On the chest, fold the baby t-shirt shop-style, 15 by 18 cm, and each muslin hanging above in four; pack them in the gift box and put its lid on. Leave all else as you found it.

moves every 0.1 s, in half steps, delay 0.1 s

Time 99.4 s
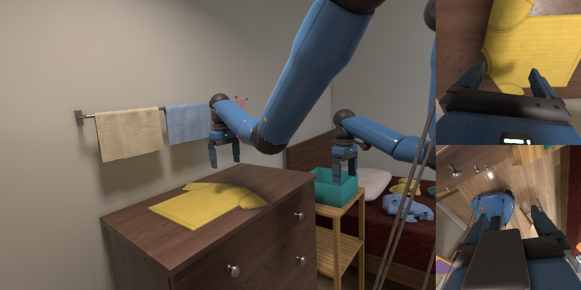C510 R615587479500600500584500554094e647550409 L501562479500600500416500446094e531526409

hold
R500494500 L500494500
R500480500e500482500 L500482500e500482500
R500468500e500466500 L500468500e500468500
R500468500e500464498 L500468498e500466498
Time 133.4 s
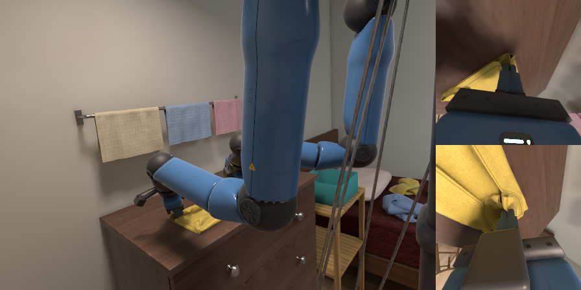C510 R507582466486580558468441574004e593544418 L460587436500582557480444580003e516543347

R510516492506510510500 L504504498509516512500
R506512494504508508500 L502504498506512510500
R506510496502506508500 L502504498504510508500
R504508496502506506500 L502502498502508506500
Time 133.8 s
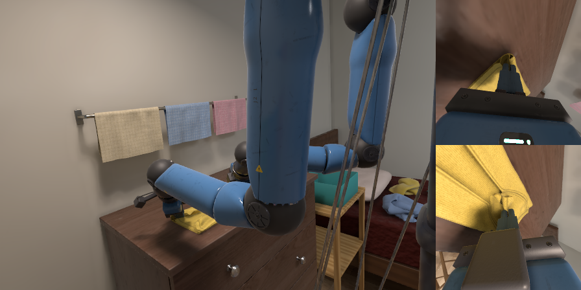C510 R509585464485576564479435573004e597544417 L460588436500578563494437578003e519544344

R502506498502504504500 L500500500502506506500
L500500500
hold
hold
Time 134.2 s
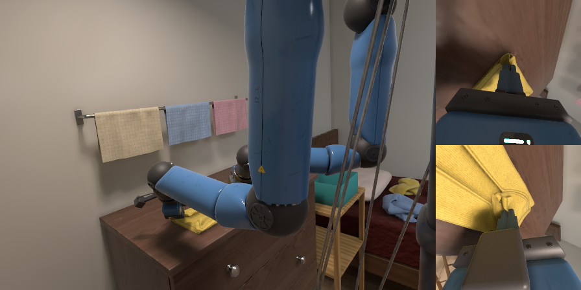C510 R509587464485574565483433572004e598544417 L460588436499577564500436577003e519544344

hold
R500498500500500500510 L500498500500500500510
L500496500500500500511
R500496498 L500496500
R500496498500502500516 L500496500500500500516
R500496498 L500496498
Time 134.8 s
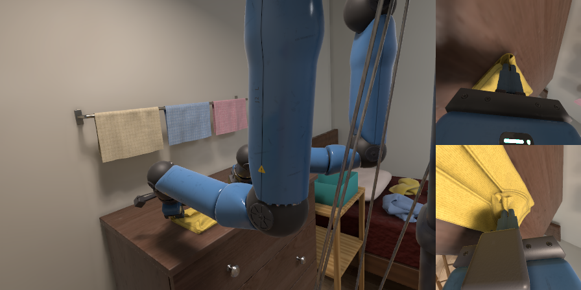C510 R509586464485575565482433573006e598544417 L460588436499577564500436577003e519544343

R500496498500500500505 L500496498500500500519
R502496498 L502496498
R502496498 L502496498
R502496496 L500496496
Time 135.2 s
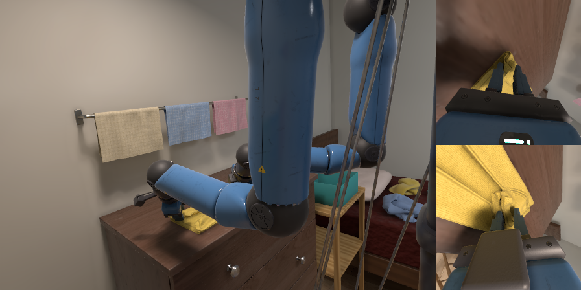C510 R509586463485575565483433573024e598544417 L460587435499577564499436577024e519544343

R502496494 L500498492
R504498490 L501498488
R503498486 L501496486
R503494482 L499494484
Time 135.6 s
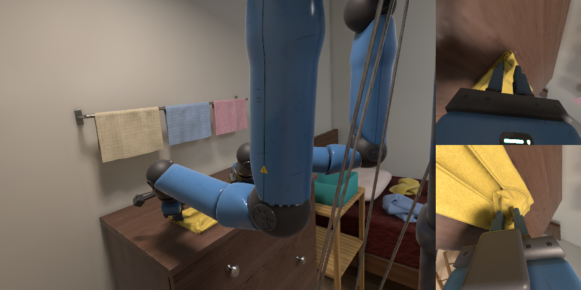C510 R510585462485575565483433573024e598544416 L460586434499577564500436577024e520544343

R505490480 L499494482
R505488478 L499490478
R505486476 L501488476
R505486476 L501486478
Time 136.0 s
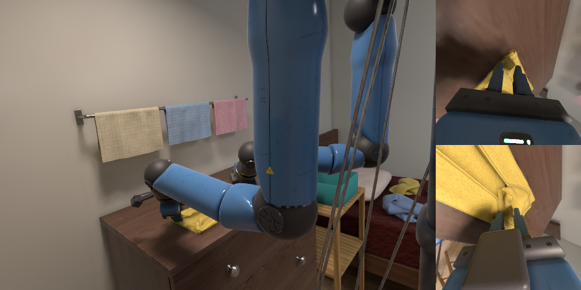C510 R511583458485575565483433573024e599544416 L460585429499577564499436577024e522544341

R505486478 L501488480
R505488484 L499490484
R502492490 L500494490
hold
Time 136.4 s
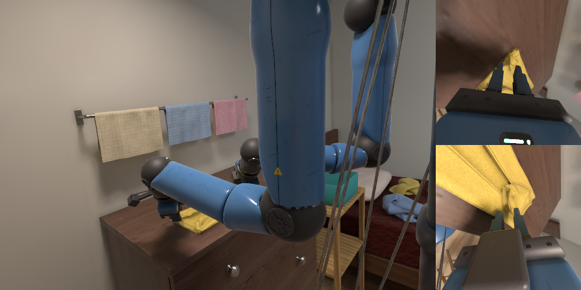C510 R512580453485575565483433573024e600544416 L460582425499577564499436577024e524544339

R500498498 L500500498
hold
R500500500
R500500500500498500504 L500498500500500500504
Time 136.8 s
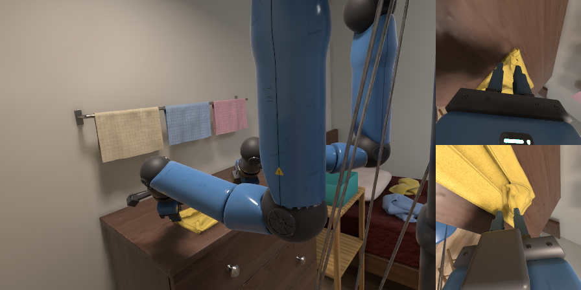C510 R512580452485575565483433573024e600544416 L460582424500577564499436577024e524544339

R496498504500496496500 L502498494498496496500
R490496508498492492508 L506496490498490492508
R484494507495488488500 L507496488495484488500
R480494505495484484505 L507496488493480486504
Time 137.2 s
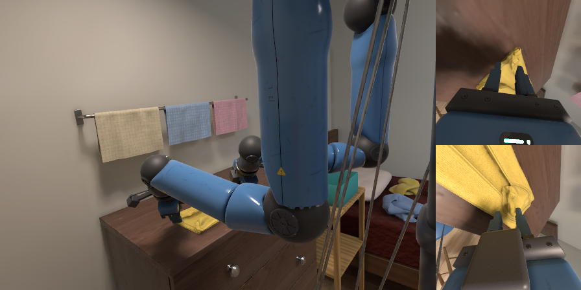C510 R510579453485576563477435572032e599544416 L461582423499578563493437578032e525544338

R478496505495480482500 L507496488493478484500
R476496505493478482500 L509498486493476484500
R476496503493478480500 L509496488493476484500
R474494503493478480500 L511496487491476482500
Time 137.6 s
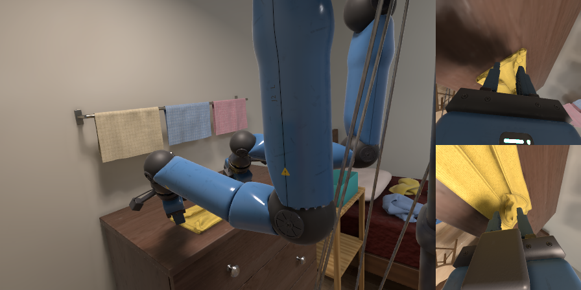C510 R505578454487581558457443570036e593544417 L463581420498581559472443577036e527544337

R474494503493476482500 L509498488491474482500
R476496503493476482500 L509498488493474484500
R476498501493478482500 L510498490493474486500
R476496501493478484500 L510496490493474486500
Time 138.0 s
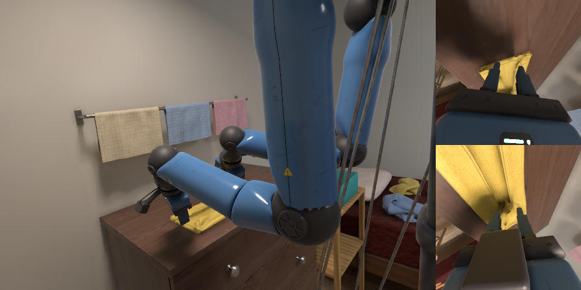C510 R500577455489585551437454563036e586543418 L465580417497584553450453572036e528544336

R476496499491476484500 L510498490493472484500
R476498499491474484500 L510498490493472484500
R476498499493476486500 L510498492493474486500
R476498499493476486500 L510498492493474488500
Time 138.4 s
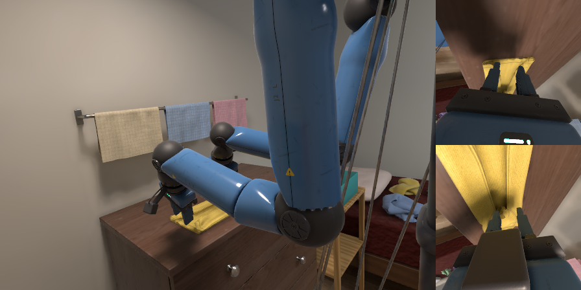C510 R494577455491589544422466552036e578541419 L467580415496587548431463562036e529544335

R476498497491474486500 L510500492493472488500
R476500497491474486500 L508500492493472486500
R476500495491474486500 L508498494493472486500
R474500495491474486500 L508498496493472488500
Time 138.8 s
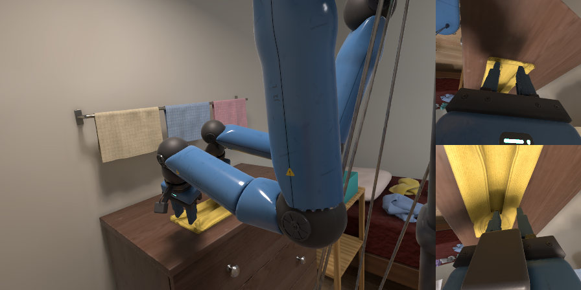C510 R489577454493592537410478537036e571540421 L469580413495590543416473547036e529543334

R476500495491474488500 L510500498494472490500
R476500493491474488500 L510502498494472490500
R476500491491474488500 L508500498494472490500
R475502489492474490500 L508500498494470490500
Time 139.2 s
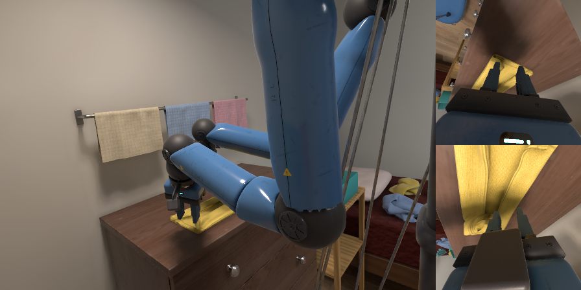C510 R483577453495595530402489519036e564537422 L471580412494593537406482528036e529543334

R476502491492474490500 L508502498496470490500
R476502491492474490500 L508502500496472490500
R475502489490474492500 L508502500494472490500
R475502487490474492500 L508502500494470490500
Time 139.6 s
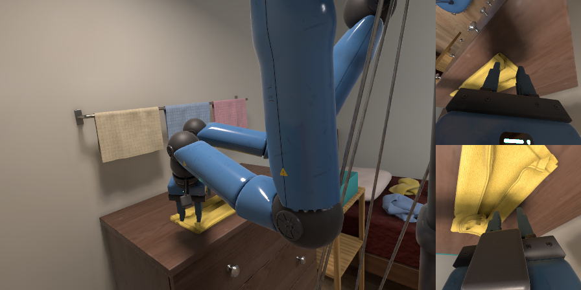C510 R478578450497597523400498499036e558534424 L473580412493594532401490506036e528544334

R475504487490472492500 L508502502496470492500
R475504487490472492500 L510502504496470494500
R475504485490472494500 L508502504494470494500
R475504485490472494500 L508502504494470492500
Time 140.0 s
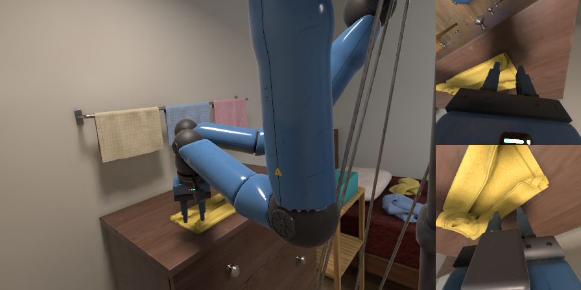C510 R472579448499599515403503478036e552530425 L475581413491596526402496483036e527544335

R475506485490474494500 L508502504496470494500
R475506483490474494500 L508504504496470494500
R477506483490472496500 L508504506496470494500
R475504483490472496500 L508502506496470494500
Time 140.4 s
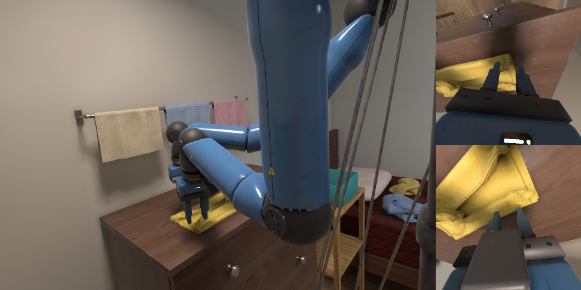C510 R467580444502600507410505457036e545526426 L476582414490597520408499460036e525544337

R475504483490472496500 L508504506496470496500
R475506481490472496500 L506504506496470496500
R477506481490474498500 L506504506496472496500
R479506483490478498500 L506504508496474498500
